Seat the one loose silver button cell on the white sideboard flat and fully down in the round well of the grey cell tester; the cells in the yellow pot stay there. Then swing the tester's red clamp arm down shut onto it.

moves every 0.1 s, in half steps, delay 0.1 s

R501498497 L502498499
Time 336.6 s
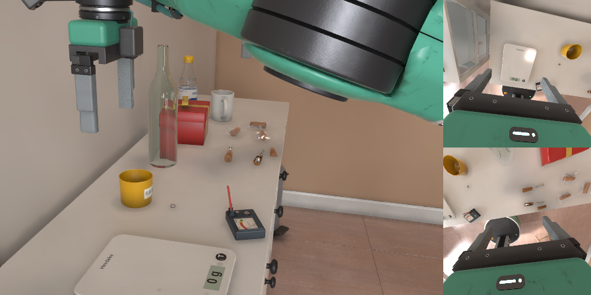C520 R518537509499600500518500598110e600496552 L464545395500600500519500598110e519502320

L505506507
L509520522500498500487
L513534540500496500500
L515544556500494500487
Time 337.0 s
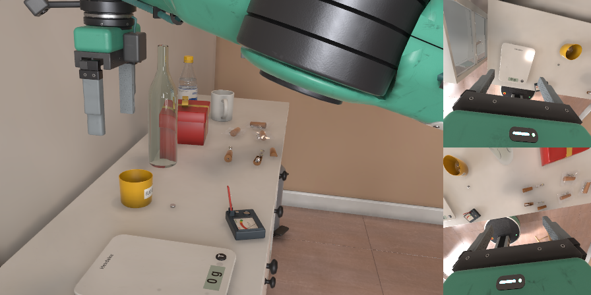C520 R518537509500600500518500598110e600496552 L465548398500600500518500598097e518503321

L519552566500494500500
L521556569501496502487
L521556569501496502500
L522558571500494500488
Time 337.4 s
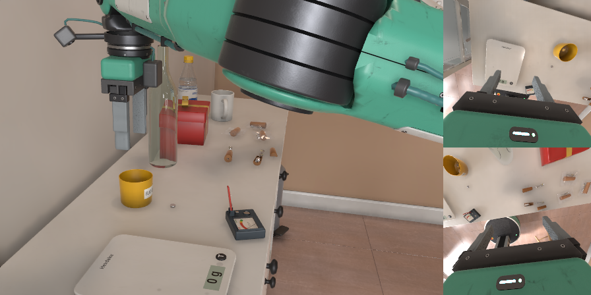C520 R518538509500600500518500598110e600496552 L469562415500600500513500599071e514509333

L520558572500494500500
L519558570501494502487e494526561
L521558569503494501500e495524565
L521556569502494499487e498532566
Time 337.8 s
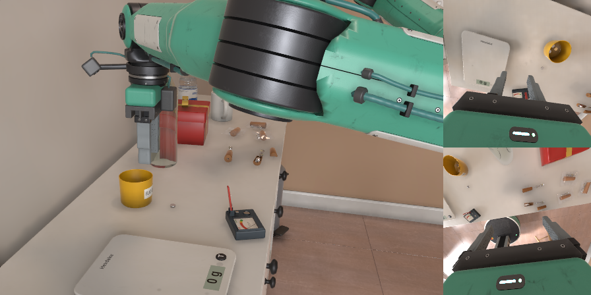C520 R518538509500600500518500598110e600496552 L473575432500600500508500600046e513515346

L521556569500494500500
L521560569501496502493
L519564564501496502500
L515568556500494500500
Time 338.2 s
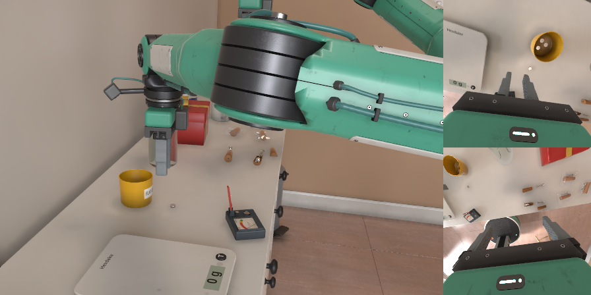C520 R518538509500600500518500598110e600496552 L477587445500600500505500600026e513520358

L513568547
L510564535501496502500
L509550522
L507534512503498501500
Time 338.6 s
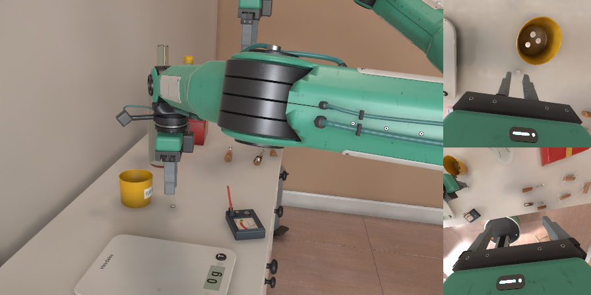C520 R518538509500600500518500598110e600496552 L479602455500600499501501600026e515530369

L504518505
L502506499
L501498497500500500500
hold
